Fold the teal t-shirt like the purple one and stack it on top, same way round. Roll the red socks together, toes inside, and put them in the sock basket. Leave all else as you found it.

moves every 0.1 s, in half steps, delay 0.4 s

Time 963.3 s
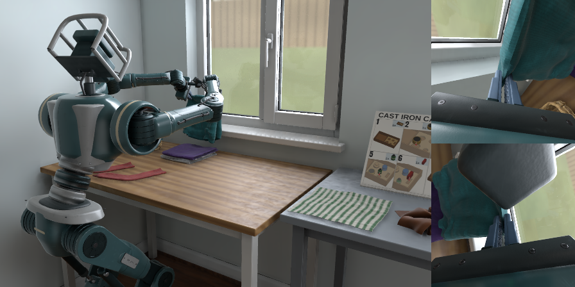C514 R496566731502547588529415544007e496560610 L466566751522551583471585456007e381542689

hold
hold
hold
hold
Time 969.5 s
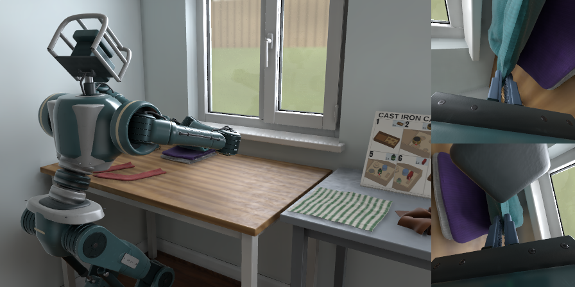C514 R472609696502547588529415544007e510586583 L442609716522551583471585456007e366554698

R492518486 L489518485
R490516487 L490518487
R493516488498500501500 L491516489498500501500
R493514488 L493514488
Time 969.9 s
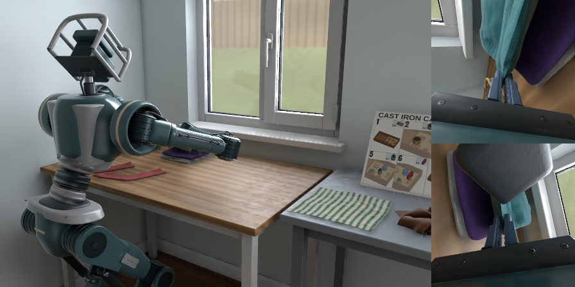C514 R469614692502547588529415544007e510589582 L439614713522551583471585456007e366556698

R493512488 L494512490
R494512490 L492510490
R494510492 L492510490
R495508493 L495510493499498503500
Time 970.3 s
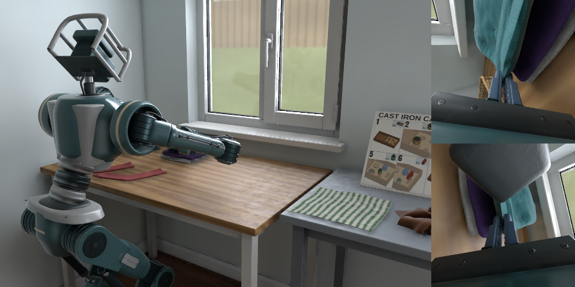C514 R468618689502548588530416545007e510592580 L437618710522552583470584455007e366558698

R498504496 L498506496
L499500498500500500500
hold
hold
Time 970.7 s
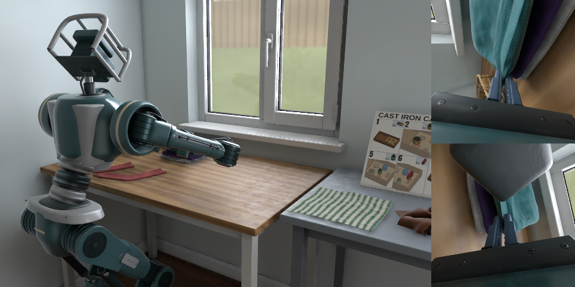C514 R466620687502548588530416545007e509594578 L436620707522552583470584455007e367560699

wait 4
R500504500498502501500 L501504502
R500508500 L502510504498500501500
R500510500497500503500 L499510503
R500506500497500503503 L498506501498500501505
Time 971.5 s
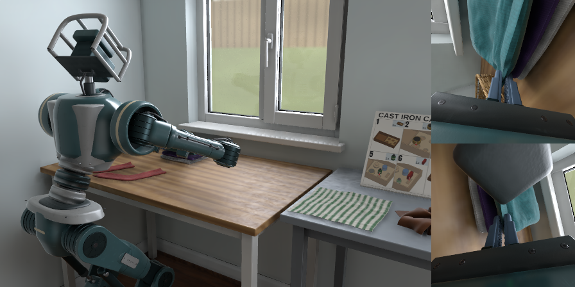C514 R466620687502548588530416545007e509594578 L436620707521552583470584455007e367560698

R502502499
R500500500498500501508 L500500500498500501505
Re503490503
R500498500500500500508 L500498500498500501509
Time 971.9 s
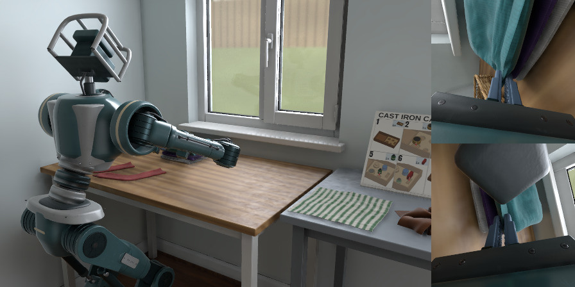C514 R466622687501549587532417547007e509595578 L436622707521553582469583454010e367561699

R499498498
R497498497498500501503 L499498498498500501503
R498498494495500504500 L498496494494500502500e501488497
R497496488492500506503 L495496489493500505500
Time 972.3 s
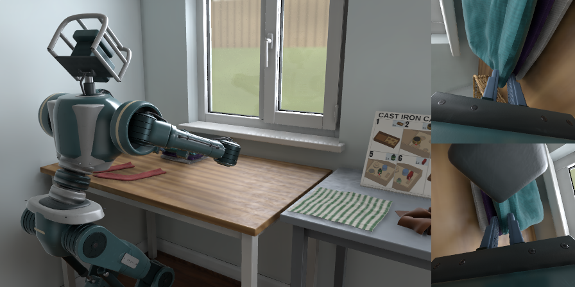C514 R466622687501550586532418547022e509594579 L436622707521554581469583453021e367561699

R496494480492500506500 L494496481492500506500
R496494474492500506500 L490494476492500506505
R495494472492500506500 L488494477492500506500
R498492473492500506504 L489492479492500506500
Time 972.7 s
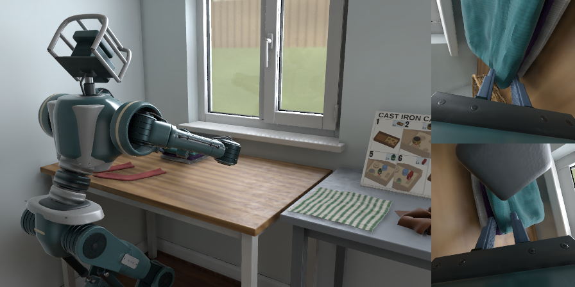C514 R466622686500552585534420549032e510593579 L435621707520557580468581451029e366559699

R498490473490500506500 L487490479490500508500
R498488475488500507500 L486490482489500509500
R500486474488500507500 L485486485488500507500
R502484473489500509500 L484482487488500507504
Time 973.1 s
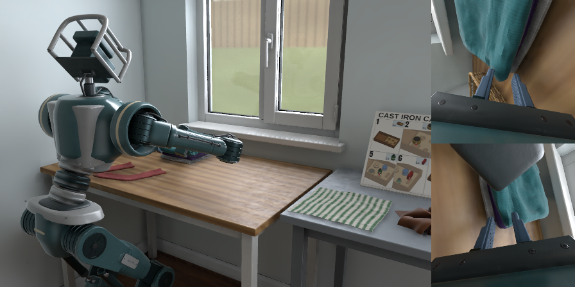C514 R465620680498559581537425555036e512589576 L433620701517564575464575445034e366557698

R502480473489500509500e509470485 L482480488490500508500
R504476472490500506503 L480478489490500508500
R504476472490498506500 L478474489488500507500
R506474472488500507500 L479472491488500507500
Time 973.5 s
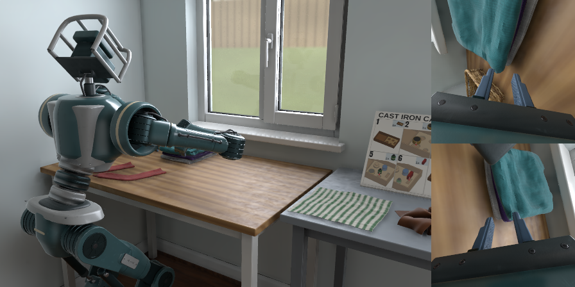C514 R464617674495565576541432561036e514586574 L430617698514570570460568439034e364556699

R506468472488500507500 L477470492490500506500
R506470472490500506500 L478472494490500506503
R504482483493500505500 L486482497493500505500
L496494500
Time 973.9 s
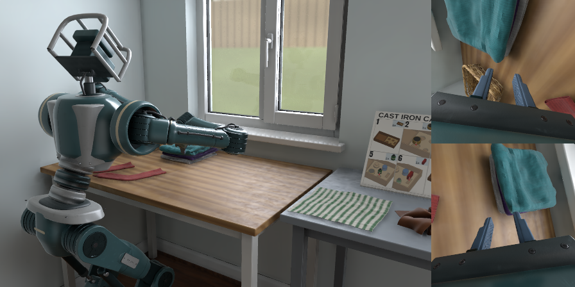C514 R465612668490570571545440566039e516580570 L425612695509577564456560434038e360552699

hold
hold
hold
hold
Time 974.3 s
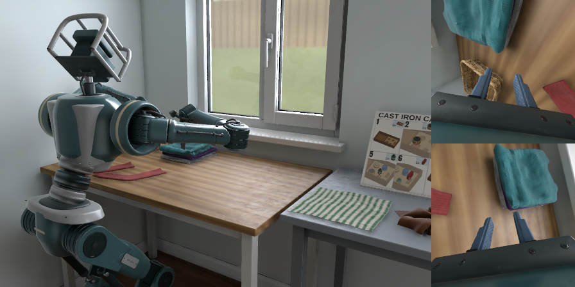C514 R466607663488574566547446570039e517576567 L422607694506581559454555430041e355549699

B498499504
B492498514
B484496529
B476494544
B470491556
B466490564
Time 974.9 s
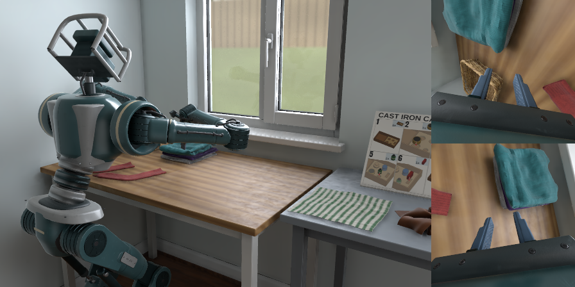C514 R466607664487574566547446570039e517576567 L421607694506581559454555430041e355549698

B464489568
B464489568
B465490565
B469491559
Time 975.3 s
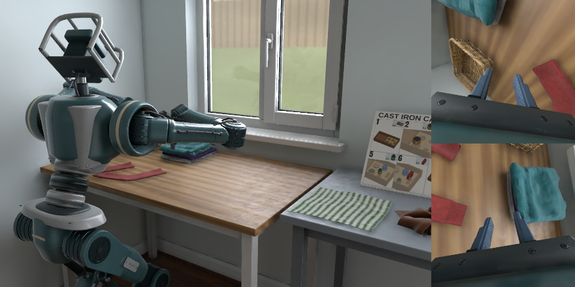C514 R451607663479574564538446575039e514576574 L403607688499581559463555425041e337549684

B475493548
B482495535
B489497521
hold
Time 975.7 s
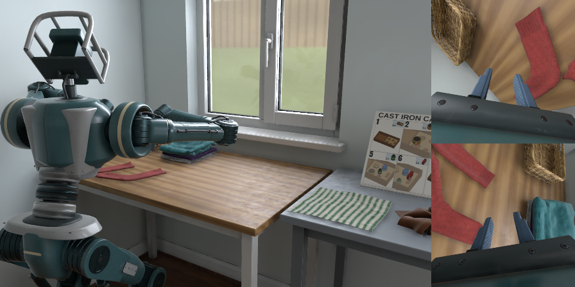C514 R425607658465574557519446582039e506576587 L373607671485581557481555418041e306549649

hold
hold
hold
hold
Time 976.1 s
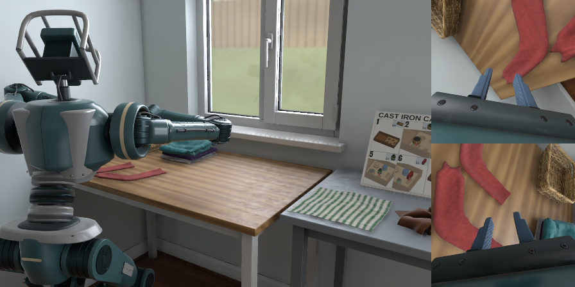C514 R415607654460574554512446583039e503576590 L362607662480581556489555417041e300549637

R493506503496496495500 L496506502496502500500
R488510507494492492500 L492510506492506501500
R482512509494490490500 L488512507489508500500
R483514511491490489500 L489514505489508500500
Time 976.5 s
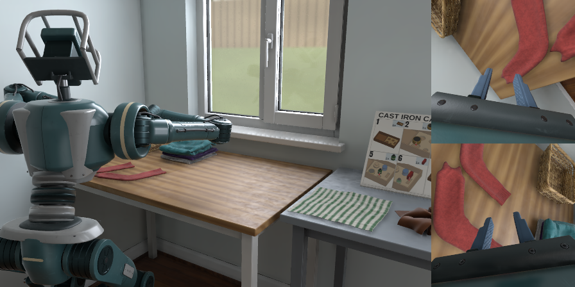C514 R415607655460574554512446583039e503576590 L362607663480581556489555417041e300549638

R481516512490488487500 L487516505487508501500
R479518513489486485500 L486516508486508502500
R477518514489486485500 L486518508486510502500
R477518514489486485500 L483518507486510502500
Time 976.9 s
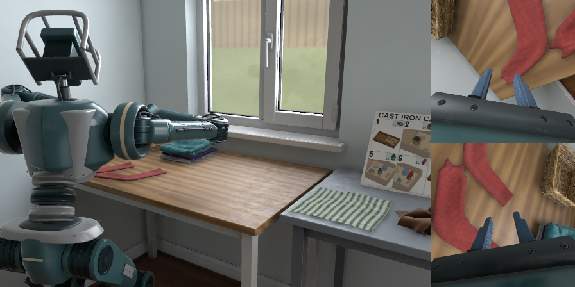C514 R413609656461578549505449586039e500575594 L360609664482583552486550415041e297550637

R477520514487486484500 L483518507484510502500
R476520514487486484500 L484520509483512501500
R476520514487484484500 L482520509483512501500
R476520514489484483500 L481520508484510502500
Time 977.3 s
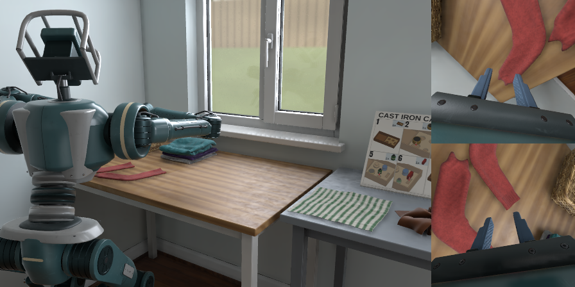C514 R408613659467586537489457590039e491573604 L357613665484589543478539411041e291553635

R477520514489486483500 L483518507484510502500
R478518515489486483500 L483518507483512501500
R478518515487484484500 L481518508485512500500
R477518514487486484500 L484518509486510502500
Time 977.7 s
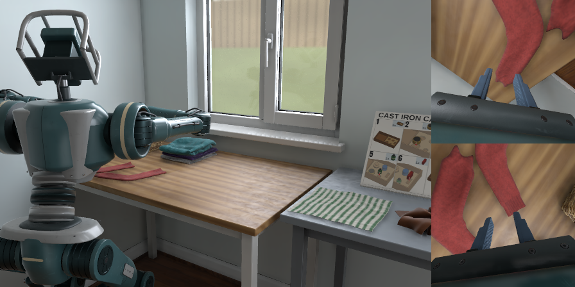C514 R403617662473593526475467591039e483572610 L353617667486593534471529409041e289555633

R479516513489486485500 L486518508486510502500
R481516512490486487500 L485516506486508502500
R481514512490488487500 L485514506487508501500
R483514511492490486500 L487512505489508500500
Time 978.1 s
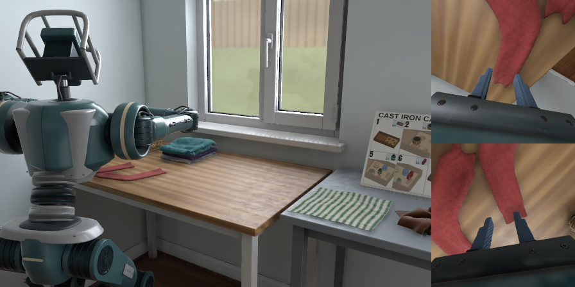C514 R398622665483598514461480590039e471571617 L349621668488597523463517409041e286557632

R485512511493490488500 L489512505489508500500
R489510509494492492500 L489510505492506501500
R493506505496496495500 L494506502
L498502501498500501500
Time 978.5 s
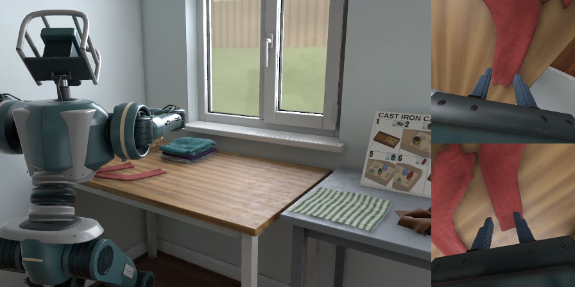C514 R394625668493600505450493587039e458570621 L346625670488598513457506410041e286559632

hold
hold
hold
hold
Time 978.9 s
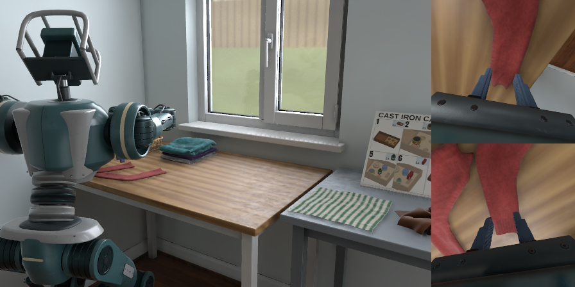C514 R391627670500600500445500584039e450570623 L344627671488599507453501412041e285560632

R501508502 L499508498e503496501
R499516503 L499516498
R499520503 L499520498
R499522503 L499522498
R499522503 L499520498
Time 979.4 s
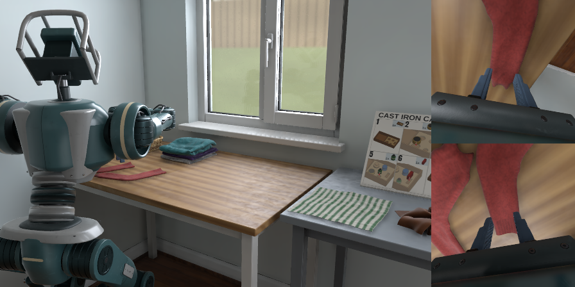C514 R391627670500600500445500584039e450570623 L344627671488599507453500412041e286560632

R499518503502498499500 L499518498
R499510503
hold
L500500500500500500497
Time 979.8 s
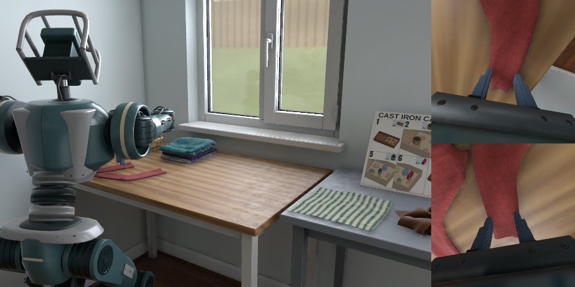C514 R391631671500600500445500584039e449572623 L344631670488599507453500412041e286561633

hold
hold
hold
hold
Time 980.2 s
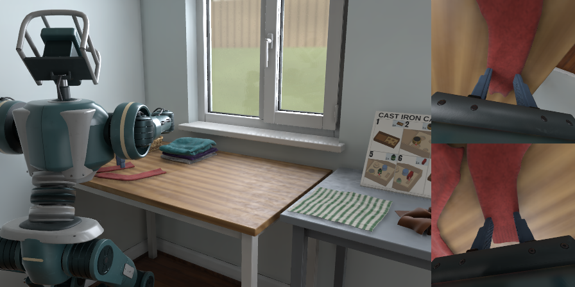C514 R391634671500600501445500583039e448574623 L344634670488599507453500412041e286562633

R500502500
R500504500 L500504500500500500503
R500506500 L500506500
R500506500 L498506501
R500506500 L498504501500500500497
R500504500 L500504500
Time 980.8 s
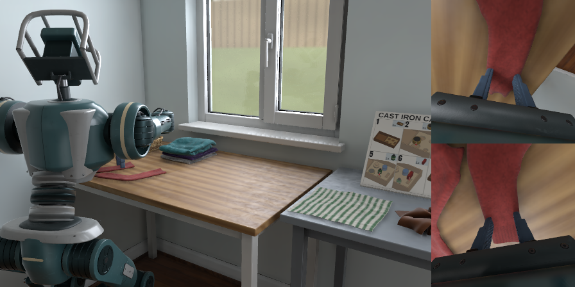C514 R391634671500600501445500583039e448574623 L344634670488599507453500412038e286562633

R500506500500500500496 L500506500500500500497
L498506501
R500506500 L498506501
hold
